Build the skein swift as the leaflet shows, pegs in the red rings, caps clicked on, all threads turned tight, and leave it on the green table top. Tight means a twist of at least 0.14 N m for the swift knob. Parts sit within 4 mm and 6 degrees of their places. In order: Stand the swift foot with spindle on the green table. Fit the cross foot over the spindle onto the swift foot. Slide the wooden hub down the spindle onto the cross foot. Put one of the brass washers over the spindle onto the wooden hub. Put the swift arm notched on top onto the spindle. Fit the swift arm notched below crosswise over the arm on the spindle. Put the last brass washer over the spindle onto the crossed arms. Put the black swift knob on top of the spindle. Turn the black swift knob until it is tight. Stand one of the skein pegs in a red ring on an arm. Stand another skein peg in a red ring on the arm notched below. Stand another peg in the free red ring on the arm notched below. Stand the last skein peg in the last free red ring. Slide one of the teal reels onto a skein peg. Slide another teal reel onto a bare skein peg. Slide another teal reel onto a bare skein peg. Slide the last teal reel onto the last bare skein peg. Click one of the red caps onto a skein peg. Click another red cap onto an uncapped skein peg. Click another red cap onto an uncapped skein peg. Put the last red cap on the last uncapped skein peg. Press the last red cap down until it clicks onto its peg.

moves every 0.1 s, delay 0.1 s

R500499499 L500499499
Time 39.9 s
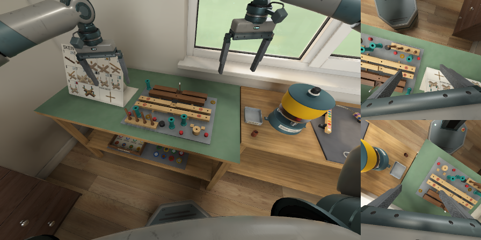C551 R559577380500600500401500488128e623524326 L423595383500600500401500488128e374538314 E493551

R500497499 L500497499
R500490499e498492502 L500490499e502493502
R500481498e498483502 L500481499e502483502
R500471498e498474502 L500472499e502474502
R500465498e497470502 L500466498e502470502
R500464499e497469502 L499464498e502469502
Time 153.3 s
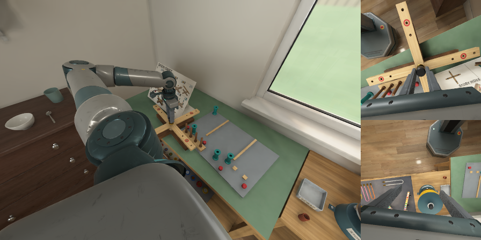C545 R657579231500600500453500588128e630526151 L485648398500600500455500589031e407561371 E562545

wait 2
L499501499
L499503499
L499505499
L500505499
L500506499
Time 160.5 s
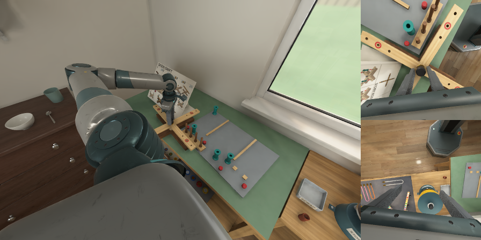C545 R657578231500600500453500588128e630526151 L485652399500600500480500402041e408564371 E562545

L500498499500490500500
L500499499500497500478
hold
hold
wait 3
L500499499500521500500e500503500
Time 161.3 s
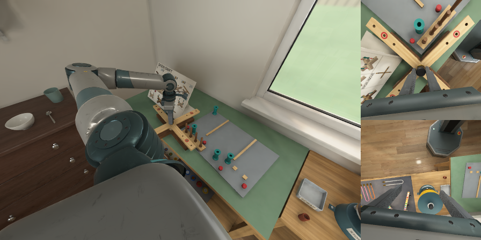C545 R657578231500600500453500588128e630526151 L486651399499600500495500400031e408563371 E562545

L500499499500543500500
L500499499500561500500
L499499499500567500500e501498501
L499499499500568500500
L500499499500568500500
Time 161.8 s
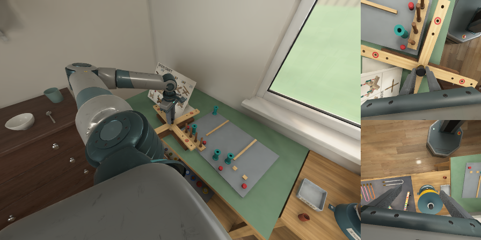C545 R657579231500600500453500588128e630526151 L486652399499600500444500417031e408563371 E562545

L500499499500568500500e502497502
L500499499500568500500
L500499499500569500500
L499499499500569500500e503497502
L499499499500569500500
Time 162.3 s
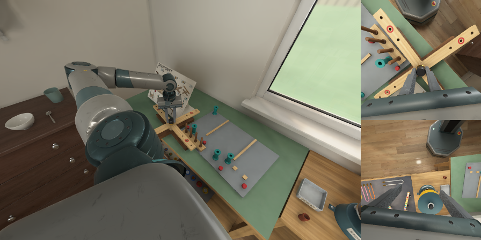C545 R657578231500600500453500588128e630526151 L486651399500600500400500498031e408562371 E562545

L499499499500569500500e501498501
L499499499500569500500
L499499499500569500500e503499502
L500499499500568500500
L500499499500568500500
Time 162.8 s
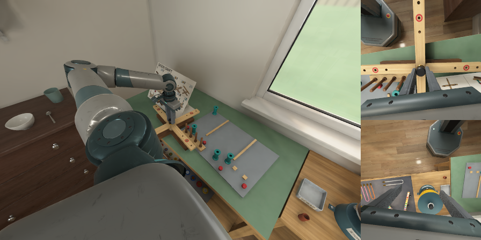C545 R657579231500600500453500588128e630526151 L486652399500600500441500581031e408561371 E562545

L500499499500568500500e502497502
L499500499500569500500
L499500499500569500500e503500502
L499500499500569500500
L499500499500569500500
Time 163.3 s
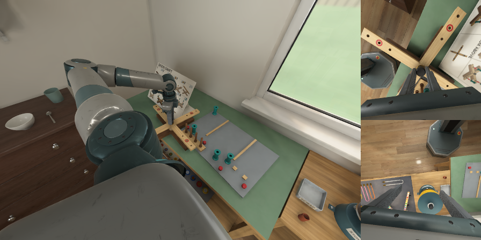C545 R657579231500600500453500588128e630526151 L486652399500600500532500595031e408560372 E562545

L499500499500569500500e502497502
L499500499501569500500
L500500499501568500500e503500502
L500500499500568500500
L500500499500569500500
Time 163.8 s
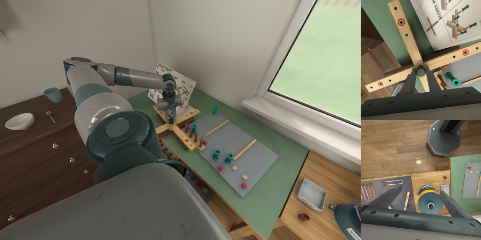C545 R657579231500600500453500588128e630526151 L485652399500600500596500528031e408559372 E562545

L500500499500569500500e502497502
L500500499500569500500
L499500499500569500500e501499501
L499500499500565500500
L500500499500548500500
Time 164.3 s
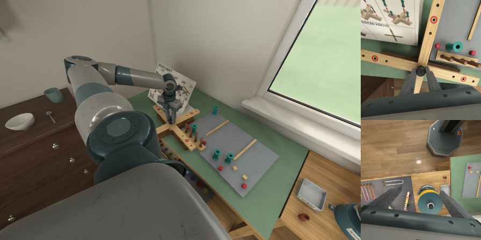C545 R657579231500600500453500588128e630526151 L486652399500600499578500438031e409558372 E562545

L500500499500527500510
hold
L500499499
hold
hold
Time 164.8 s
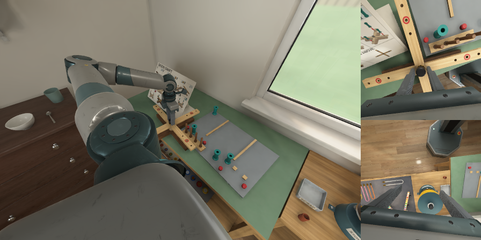C545 R657579231500600500453500588128e630526151 L486652398500600499546500411041e409557373 E562545

hold
L499499499501478500500e501504500
L499499499501457500500
L499499499500440500500
L499499499500434500500e500503500
L500499499500432500500
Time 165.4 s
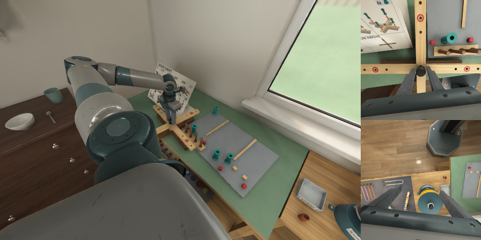C545 R657579231500600500453500588128e630526151 L485652398500600500574500433041e409558372 E562545

L500499499500431500500
L500498499500431500500e500502500
L500498499500431500500
L500499499501432500500
L500499499501432500500e500502500
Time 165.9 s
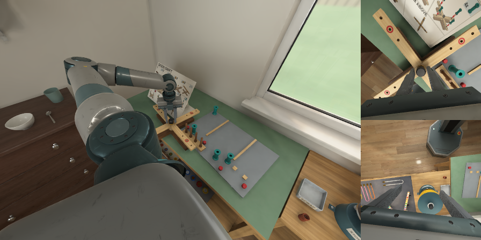C545 R657578231500600500453500588128e630526151 L486652398500600499598500522041e409559372 E562545

L499499499500432500500
L499499499500431500500e501506500
L499499499500431500500
L500499499500431500500
L500499498500431500500e502504501
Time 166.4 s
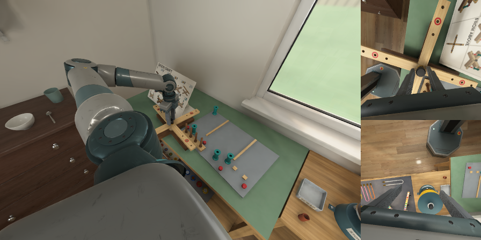C545 R657579231500600500453500588128e630526151 L485652399500600500539500592041e408560372 E562545

L500499498500431500500
L500498499500431500500
L499498499500432500500e500502500
L499498499500432500500
L499499499500432500500e500503500
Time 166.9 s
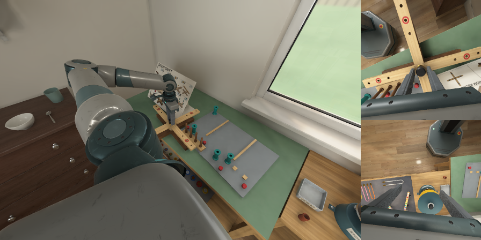C545 R657579231500600500453500588128e630526151 L486652399500600500446500584041e408561372 E562545

L499499499500431500500
L500499499500431500500e500504500
L500499499500431500500
L500499499500431500500e500504500
L500499499500431500500
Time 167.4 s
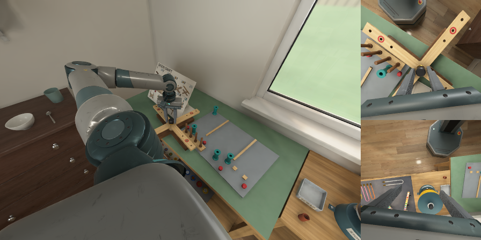C545 R657579231500600500453500588128e630526151 L486652398500600500400500505041e408562371 E562545

L499499498500431500500e501505500
L499499498500432500500
L499499499501432500500
L500498499501432500500e501505500
L500498499501435500500
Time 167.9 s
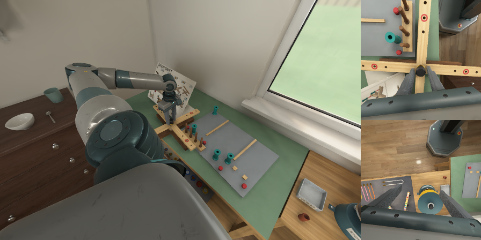C545 R657579231500600500453500588128e630526151 L485652398500600499432499427041e408563371 E562545

L500498499500452500500
hold
L500499499
L500499499500497500478
hold
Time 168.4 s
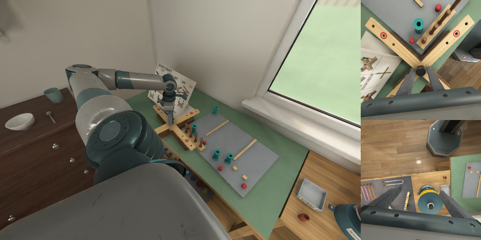C545 R657579231500600500453500588128e630526151 L485652398500600500495500400041e408564371 E562545

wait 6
L499499499
hold
hold
L499500499500522500500
L499500499500543500500e500498501
L499500499500561500500
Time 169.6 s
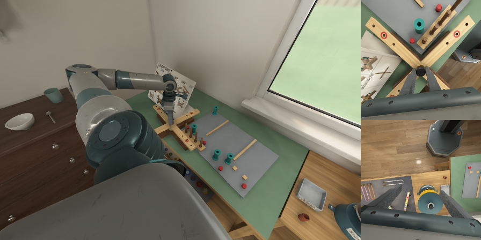C545 R657579231500600500453500588128e630526151 L485652399500600500492500400031e408564371 E562545

L499500499500566500500
L499500499500568500500e500496501
L499500499500568500500
L499500499500569500500e501499501
L499500499500569500500
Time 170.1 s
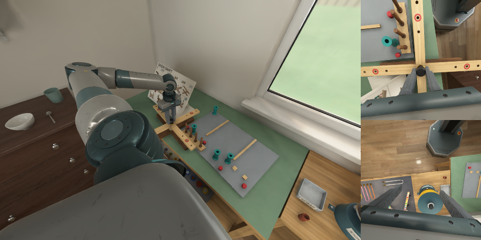C545 R657579231500600500453500588128e630526151 L485652399500600500418500443031e408563371 E562545

L499500499500569500500
L499500499500568500500e503498502
L499500499500568500500
L499500499500569500500
L499500499500569500500e503498502
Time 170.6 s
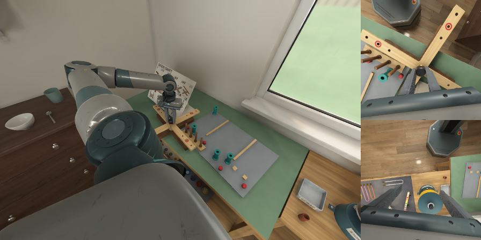C545 R657579231500600500453500588128e630526151 L485652399500600500406500535031e408562371 E562545

L499500499500569500500
L499500499500569500500e503499502
L499500499500569500500
L499500499500569501500e502499502
L499500499500568501500
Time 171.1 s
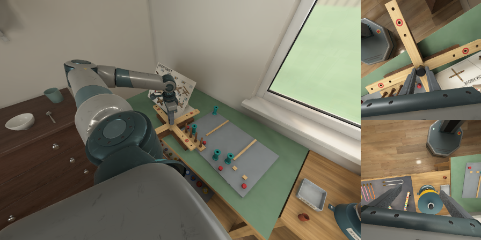C545 R657579231500600500453500588128e630526151 L485652399501600500475500597031e408560371 E562545

L499500499500568501500
L499500499500568500500e502496502
L499500499500569500500
L499500499500569500500e503500502
L499500499500569501500
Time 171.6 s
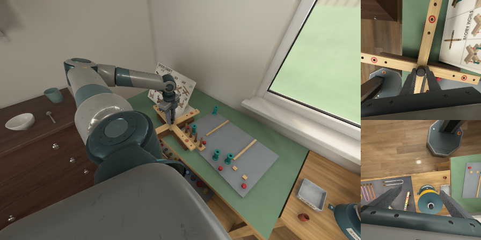C545 R657579231500600500453500588128e630526151 L485652399501600500565500576031e408559372 E562545

L499500499500569500500
L499500499500569500500e503499502
L499500499500569500500
L499500499501568500500
L499500499500568500500e502498502
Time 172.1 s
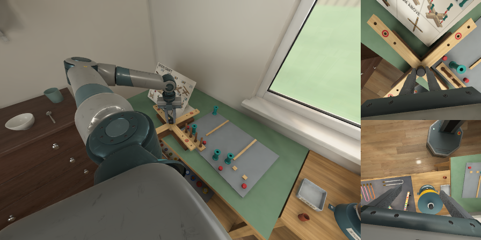C545 R657579231500600500453500588128e630526151 L485652399500600499600500491031e409559372 E562545

L499500499500569500500
L499500499500565500500
L499500499500548500500
L499500499501527500510
hold
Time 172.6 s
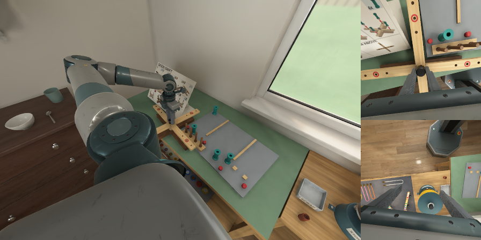C545 R657579231500600500453500588128e630526151 L485652399500600499554499416031e409557372 E562545

hold
hold
hold
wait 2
L500499499500479500500e502503501
L500499499500457500500
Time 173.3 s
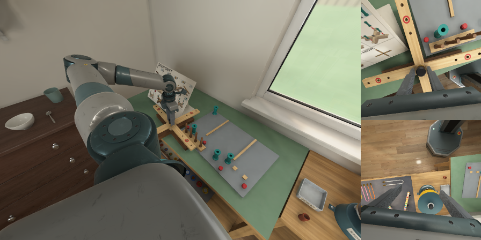C545 R657578231500600500453500588128e630525151 L485652398500600500546500411041e409557372 E562545

L500498499500439500500e500504500
L499498499500433500500
L499498499500432500500
L499499499500432500500e500502500
L500499499500432500500
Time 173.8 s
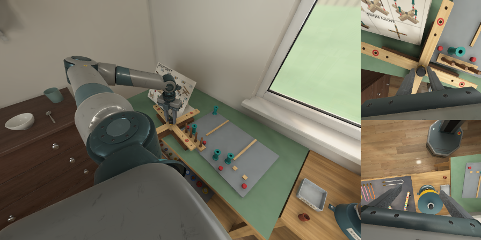C545 R657579231500600500453500588128e630526151 L485652399500600500594500465041e409558372 E562545

L500499499500431500500e501506500
L500499499500431500500
L500499499500431500500
L499499499500431500500e500502500
L500498499500432500500
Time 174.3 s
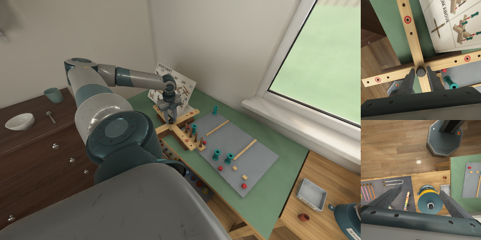C545 R657579231500600500453500588128e630526151 L485653399500600500582500557041e409559372 E562545

L500498499500432500500e500503500
L500498498500432500500
L499499498500431500500e501505500
L499499498500431500500
L499499499500431500500
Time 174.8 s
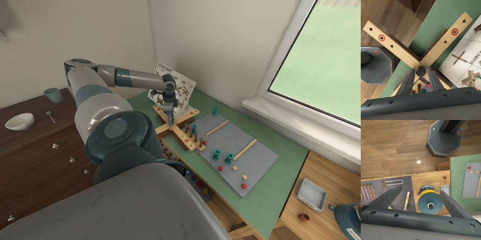C545 R657579231500600500453500588128e630526151 L485652398500600500501500600041e408560372 E562545

L499499499500431500500e502502501
L500499499500431500500
L500498499500431500500e502504501
L500498499500431500500
L499498499500432500500e501506500
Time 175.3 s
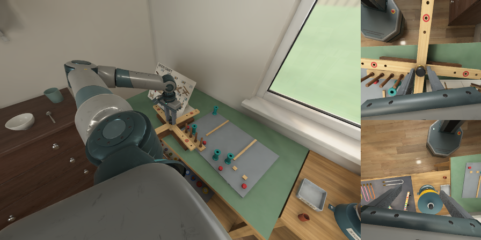C545 R657579231500600500453500588128e630526151 L485653398500600500418500558041e408561371 E562545

L499499499500432500500
L499499499500432500500
L500499499500431500500e502504501
L500499499500431500500
L500499499500431500500
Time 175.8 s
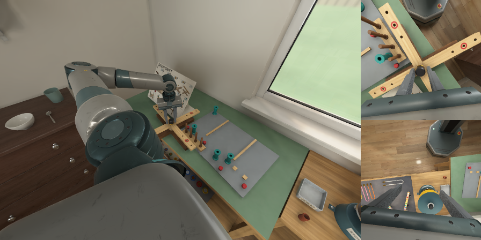C545 R657579231500600500453500588128e630526151 L485652399500600500406500467041e408562371 E562545

L499498499500431500500e501504500
L499498499500431500500
L500498499501435500500
L500499499501453500500
Le502503501
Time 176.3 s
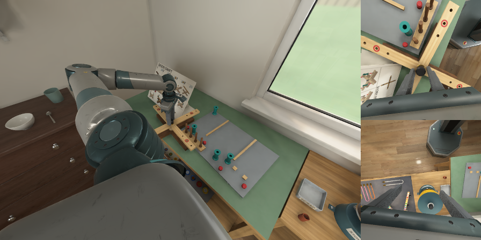C545 R657579231500600500453500588128e630526151 L485652399500600500473499404041e408564371 E562545

L500499499500490500500
L500499498500497500478
hold
hold
hold
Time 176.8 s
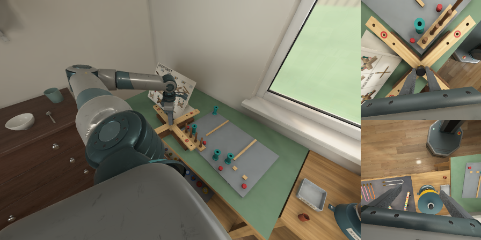C545 R657579231500600500453500588128e630526151 L485653399500600500496500400031e408565371 E562545

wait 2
L499499499500521500500
L499499499500543500500
L499499499500560500500e502497502
L499499499500566500500
L500499499500568500500
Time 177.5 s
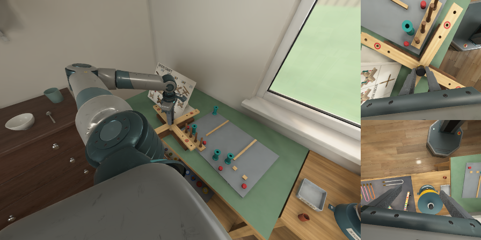C545 R657579231500600500453500588128e630526151 L485652399500600500462500408031e408564371 E562545

L500499499500569500500e502497502
L500499499500569500500
L499499499500567500500
L499499498500555500500e503498502
L499499498500541500500
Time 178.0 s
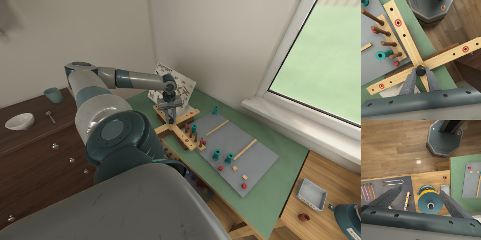C545 R657579231500600500453500588128e630526151 L485652399500600500403500478031e408562371 E562545

L499499499500529500500
L499499499500524501500
L499499499500523501500
L499499499500525501500
L499499499500537500500e501499501
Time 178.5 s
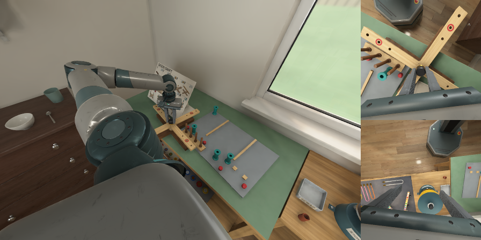C545 R657579231500600500453500588128e630526151 L485652399500600500403500525031e408561371 E562545

L499499499500551500500
L499499499500562500500e501499501
L499499499500567501500
L499499499500568501500e502499502
L499499499500568501500
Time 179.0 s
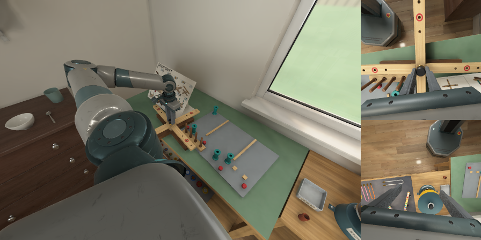C545 R657579231500600500453500588128e630526151 L485652399501600500440500580031e408561371 E562545

L499499499500568501500
L499499499500569500500e503499502
L499499499500569500500
L499499499500569500500
L499499499500569500500e502497502
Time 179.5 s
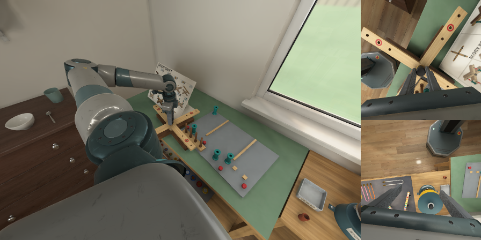C545 R657579231500600500453500588128e630526151 L486653399501600500531500595031e408560372 E562545

L499499499500569500500
L499499499500569500500
L499499499501569500500e503498502
L499499499501569500500
L499499500500569500500e503500502
